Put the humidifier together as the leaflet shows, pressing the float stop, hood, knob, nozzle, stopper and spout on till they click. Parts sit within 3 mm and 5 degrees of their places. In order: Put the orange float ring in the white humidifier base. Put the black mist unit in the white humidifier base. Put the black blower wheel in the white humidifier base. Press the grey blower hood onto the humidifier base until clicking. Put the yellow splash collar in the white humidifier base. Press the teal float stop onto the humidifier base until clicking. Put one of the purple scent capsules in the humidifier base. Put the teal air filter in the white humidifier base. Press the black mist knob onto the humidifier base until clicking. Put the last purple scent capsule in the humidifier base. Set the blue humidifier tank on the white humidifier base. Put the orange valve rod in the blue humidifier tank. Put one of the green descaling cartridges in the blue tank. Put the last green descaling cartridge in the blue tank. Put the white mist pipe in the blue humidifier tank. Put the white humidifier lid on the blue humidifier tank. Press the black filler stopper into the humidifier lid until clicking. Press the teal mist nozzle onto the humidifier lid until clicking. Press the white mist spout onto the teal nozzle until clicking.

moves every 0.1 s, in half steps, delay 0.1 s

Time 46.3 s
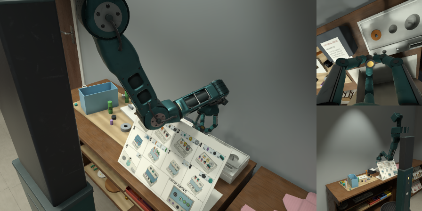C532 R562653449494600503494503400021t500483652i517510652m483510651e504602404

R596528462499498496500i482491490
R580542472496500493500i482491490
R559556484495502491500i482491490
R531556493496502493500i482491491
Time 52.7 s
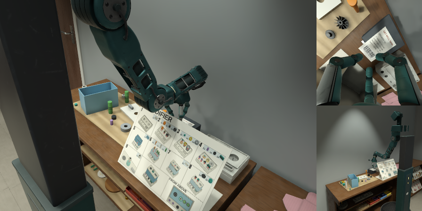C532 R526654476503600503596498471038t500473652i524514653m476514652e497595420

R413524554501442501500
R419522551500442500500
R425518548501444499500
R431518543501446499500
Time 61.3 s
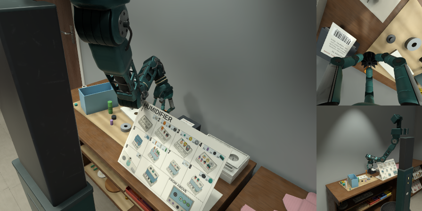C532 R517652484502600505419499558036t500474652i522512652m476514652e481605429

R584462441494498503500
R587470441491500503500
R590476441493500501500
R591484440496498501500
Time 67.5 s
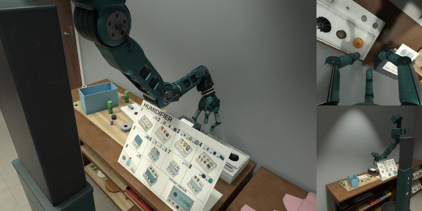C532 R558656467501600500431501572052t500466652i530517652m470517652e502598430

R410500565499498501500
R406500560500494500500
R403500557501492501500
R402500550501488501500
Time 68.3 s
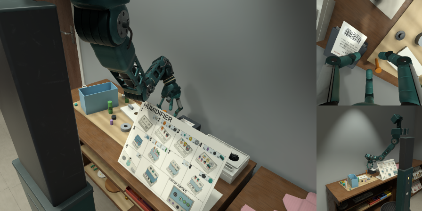C532 R516656490501600500421501561052t500466652i530517652m470517652e482600438

R392510516501472501500
R391512509501472501500
R390516502500472503500
R391520495500470503500
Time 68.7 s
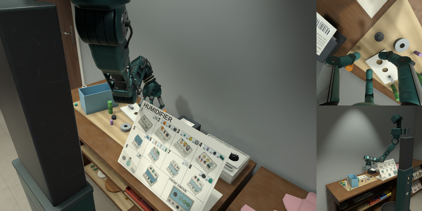C532 R493659493501600500410501544052t500466652i530517652m470517652e470603435

R392526486501470501500
R404540480500472500500
R421558480500478500500
R450564484500486503500
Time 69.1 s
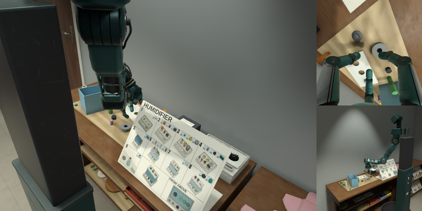C532 R471666490501600500403501524052t500466652i530517652m470517652e462606429

R476556492500492503500
R493538498
R499518501
R500506500
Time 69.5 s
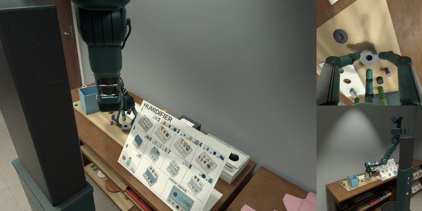C532 R466676489500600500402500519052t500466652i530517652m470517652e461606428

hold
hold
R500508500t500495500i503502500m496502500
R500516500t500492500i506503500m494503500
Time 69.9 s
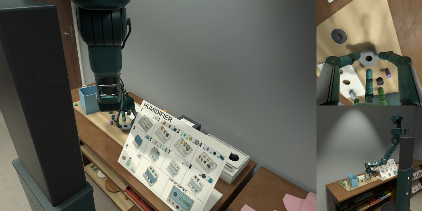C532 R466677489500600500402500519052t500466652i530517652m470517652e461606429

R500520500
R499520501
R500516503
R500510500
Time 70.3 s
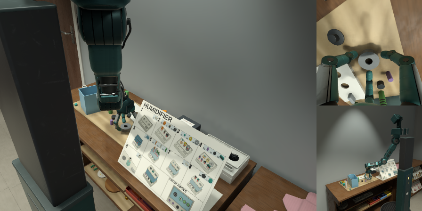C532 R466681489500600500402500519066t500458652i536521652m465520652e461605430

hold
R501502499
hold
R500500500
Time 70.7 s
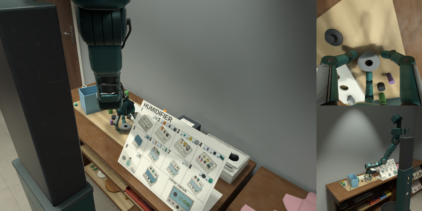C532 R466682489500600500402500519066t500458652i536521652m465520652e461605430

Rt500502500i498499500m502499500
Rt500504500i496498500m504498500
Rt500504500
Rt500504500i496498500m504498500
Rt500504500i496498500m504498500
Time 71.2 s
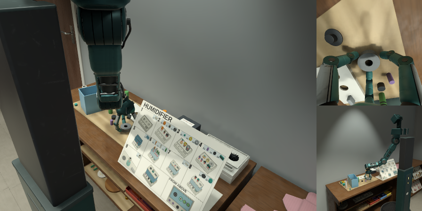C532 R466682489500600500402500519057t500463652i532519652m468518652e461605430

Rt500504500i496498500
Rt500504500i496498500m504498500
Rt500502500m503499500
Rt500507498i490494497m510494497
Rt500513495i483490493m517490493
Rt500515495i481489492m519489492
hold
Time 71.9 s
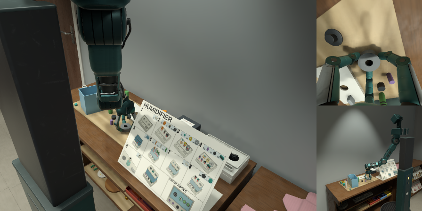C532 R466682489500600500402500519050t500467652i529516652m471517652e461605430

hold
R503478500
R508454503
R528436507500498500500
R551428510
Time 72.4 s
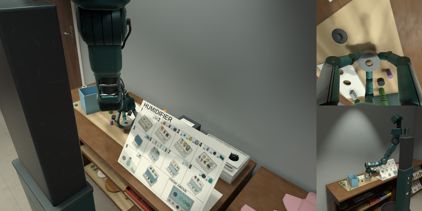C532 R468674489500600500402500518050t500467652i529516652m471517652e462606428

R576432511
R597444511
R605454504499502499500
R609460497499506499500
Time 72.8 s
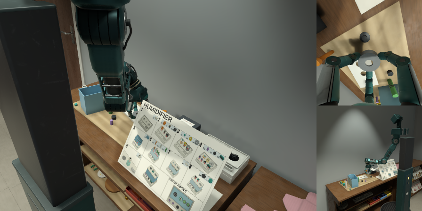C532 R487661491500600500402500519050t500467652i529516652m471517652e469606429

R608462490499512499500
R608462487501518499500
R605462484501522499500
R605464478499526499500
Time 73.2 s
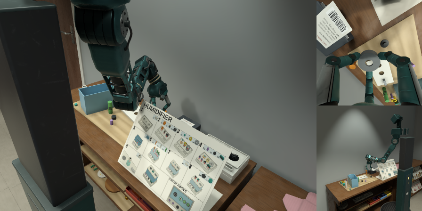C532 R511653488500600500405500530050t500467652i529516652m471517652e479605431

R604468471499530499500
R603472464500534497500
R602476457501536499500
R599480448500536500500
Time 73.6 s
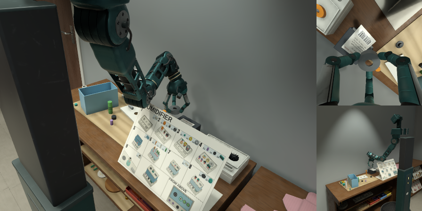C532 R533647481500600500415500553050t500467652i529516652m471517652e489602432

R594488440500532500500
R592496434499526499500
R590504430499520499500
R589508428501514499500
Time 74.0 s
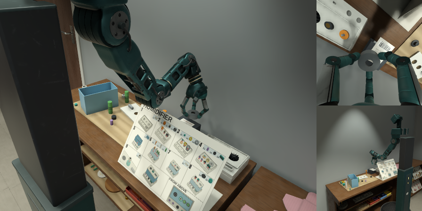C532 R553646467500600500427500569050t500467652i529516652m471517652e500600429

R585512427
R583512425500498500500
R582516424499492499500
R582520424497486497500
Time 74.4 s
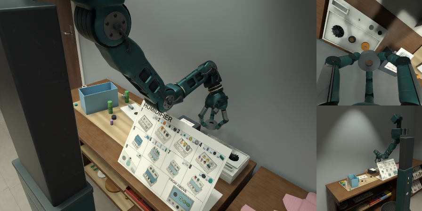C532 R571648451499600500427499569050t500467652i529516652m471517652e508599422

R579526424499478499500
R578534425501472499500
R567550437501472499500
R551562452500474497500
